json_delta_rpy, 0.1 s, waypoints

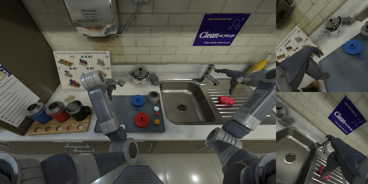R 540 -485 223, 21 0 -98, 98 1 21, 96, tips -12 -11 117, 26 138 102, 4 140 113, -16 134 108, -36 121 88. L 520 154 172, 0 0 -100, -100 1 0, 68, tips 15 -5 125, 24 -88 125, 7 -88 125, -10 -40 66, -21 -39 59. Base. Head 0 49. Camera 112 -2 650, 66 0 -75, 0 -100 0

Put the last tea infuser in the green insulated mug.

{"right": {"position": {"x": 0.1, "y": 1.0, "z": 0.3}, "rotation": {"roll": -0.1, "pitch": 0.3, "yaw": 0.3}, "grip": 0.99, "index": {"index_x": -0.2, "index_y": 0.8, "index_z": -0.5}, "middle": {"middle_x": -1.7, "middle_y": -0.2, "middle_z": 0.2}, "ring": {"ring_x": 0.3, "ring_y": -0.7, "ring_z": -0.2}, "little": {"little_x": 0.1, "little_y": 0.0, "little_z": 0.1}}, "left": {"position": {"x": 20.0, "y": -80.0, "z": 0.0}, "rotation": {"roll": -0.5, "pitch": 0.0, "yaw": -1.2}, "grip": 0.72, "thumb": {"thumb_x": 0.1, "thumb_y": 0.8, "thumb_z": 0.0}, "index": {"index_x": -0.1, "index_y": 0.3, "index_z": 0.0}, "middle": {"middle_x": 0.0, "middle_y": 0.1, "middle_z": 0.0}, "ring": {"ring_x": 0.0, "ring_y": 0.0, "ring_z": 0.2}, "little": {"little_x": -0.6, "little_y": -0.1, "little_z": -0.5}}, "base": {"forward": 0.0, "left": 0.2, "turn_left": 0.0}, "head": {"pan": 0.0, "tilt": -0.3}}
